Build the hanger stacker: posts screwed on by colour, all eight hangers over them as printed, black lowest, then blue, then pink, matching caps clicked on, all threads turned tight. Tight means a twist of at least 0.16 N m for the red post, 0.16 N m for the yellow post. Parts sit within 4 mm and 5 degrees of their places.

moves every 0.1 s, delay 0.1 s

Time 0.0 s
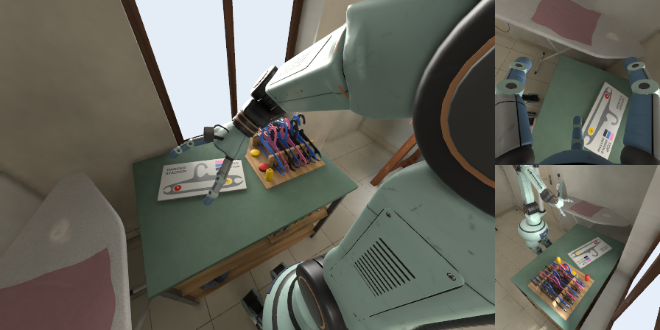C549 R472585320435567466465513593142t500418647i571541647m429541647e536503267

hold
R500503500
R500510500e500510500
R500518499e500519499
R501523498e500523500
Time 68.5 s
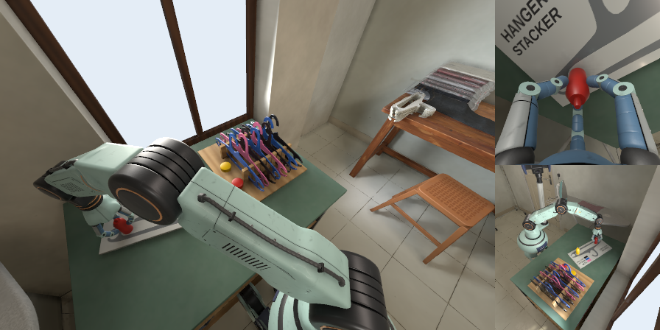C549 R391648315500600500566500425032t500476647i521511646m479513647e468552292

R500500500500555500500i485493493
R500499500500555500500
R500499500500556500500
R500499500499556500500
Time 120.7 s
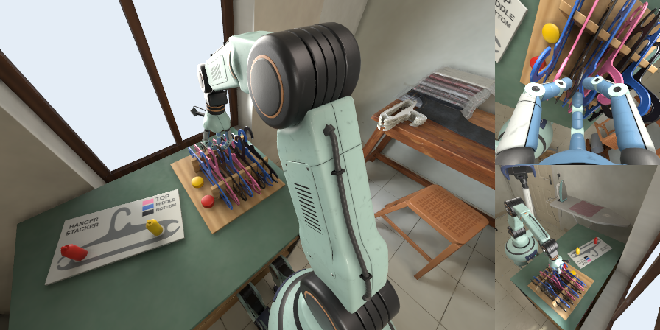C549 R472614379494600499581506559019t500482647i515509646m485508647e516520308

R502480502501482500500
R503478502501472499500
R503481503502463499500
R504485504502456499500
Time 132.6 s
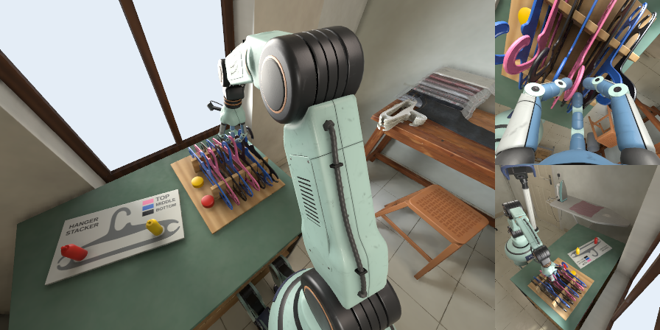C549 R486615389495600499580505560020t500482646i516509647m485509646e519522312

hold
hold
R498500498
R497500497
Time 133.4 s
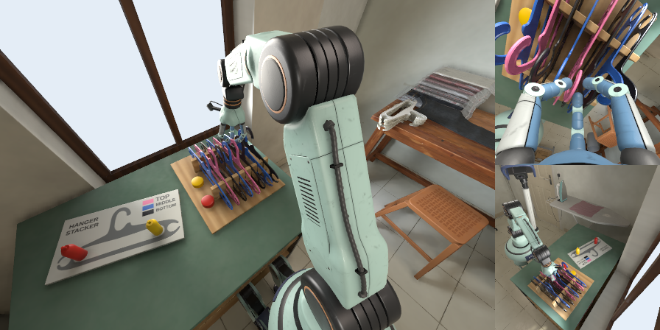C549 R485615388495600499580505560020t500482646i516509647m485509646e519522312

hold
hold
hold
hold
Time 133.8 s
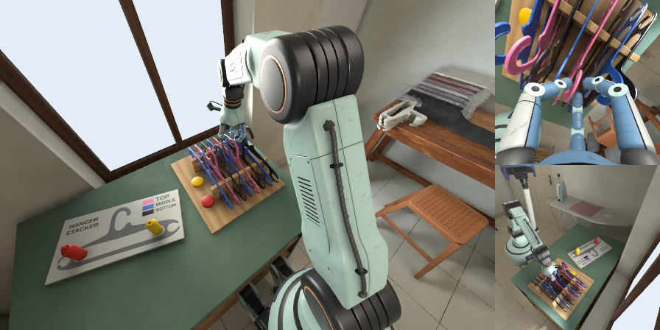C549 R485615388495600499580505560020t500482646i516509647m485509646e519522312

hold
hold
hold
hold
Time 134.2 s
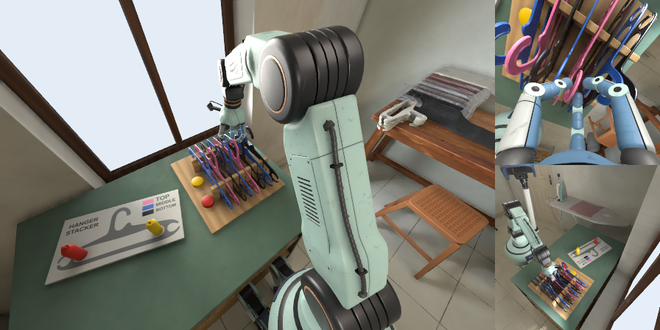C549 R485615388495600499580505560020t500482646i516509647m485509646e519522312

hold
hold
hold
hold
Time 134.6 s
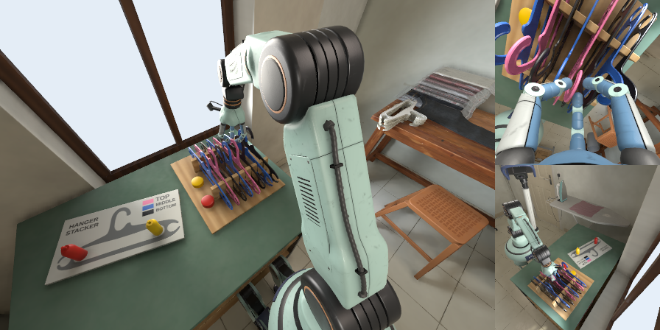C549 R485615388495600499580505560020t500482646i516509647m485509646e519522312

hold
R499497500
R500493500500499500500
R501487501501494500500
R501482501501487500500
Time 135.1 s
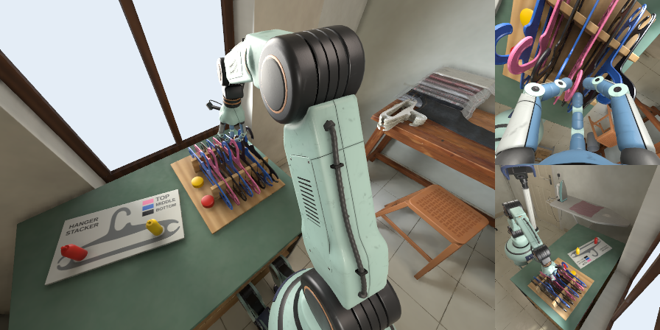C549 R485614388495600499580505560020t500482646i516509647m485509646e519522312

R502479502501477499500
R503479503501467498500
R504483504501459498500
R504488504501455499500
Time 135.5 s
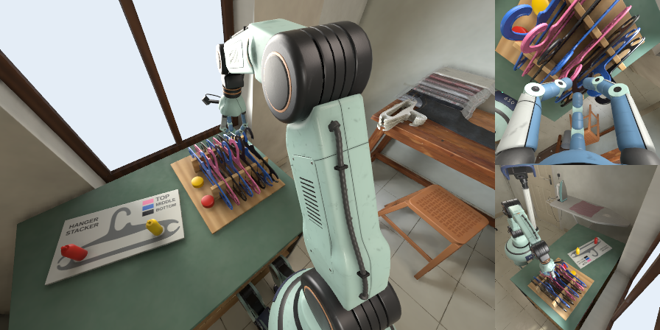C549 R486605389496600500555503584020t500482646i516509647m485509646e520521310

R504492505501452499500
R505494505501452498500
R505496506501452498500
R505496505501451499500
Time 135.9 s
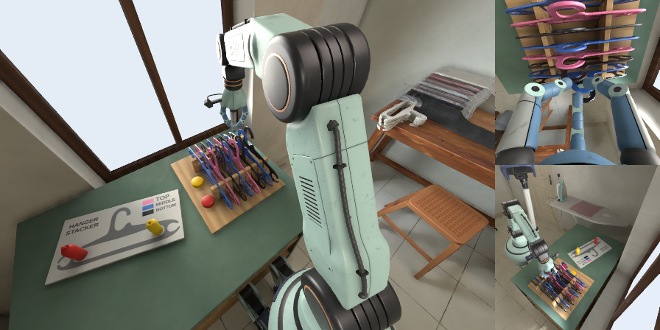C549 R488601391498600499488501599020t500482646i516509647m485509646e520521312

R505497506501451499500
R505497506501451498500
R504497506500451498500
R504498505500452498500
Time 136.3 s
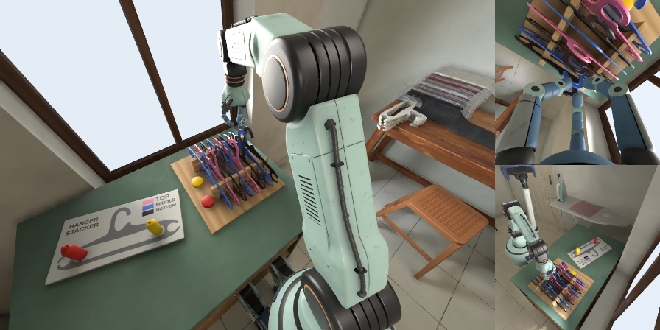C549 R490599394501600500424501565020t500482646i516509647m485509646e520522313

R505500506500452498500
R505501506500452498500
R504505506499453498500
R504510505499456498500
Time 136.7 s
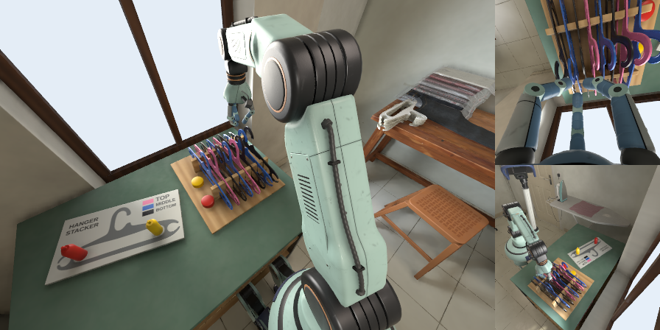C549 R492599396503600501400503498020t500482646i516509647m485509646e520524315

R504514505500463498500
R503516504500472498500
R502514502500484499500
R501512501500492500500
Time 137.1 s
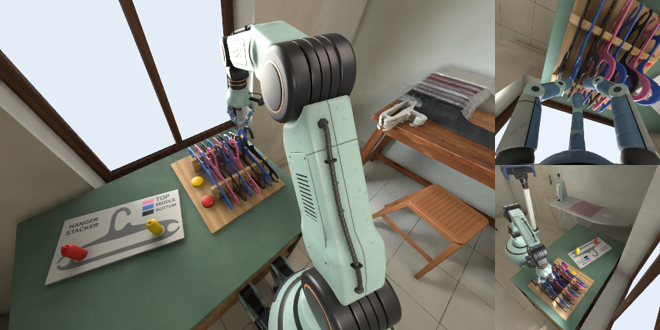C549 R494604399505600502416505446020t500482646i516509647m485509646e519525316

R501506500
hold
hold
hold
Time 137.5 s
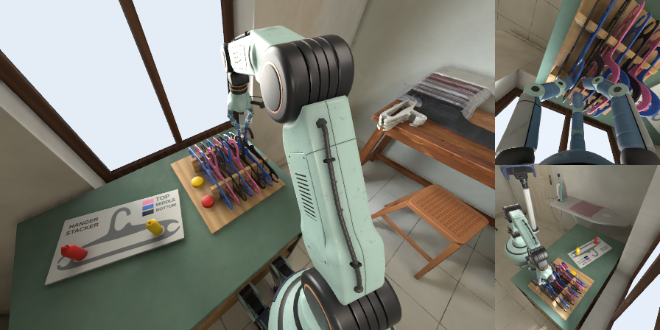C549 R494608399505600502420505440020t500482646i516509647m485509646e519525317

R500505499
R500510499
R500514499
R500516499500500499500
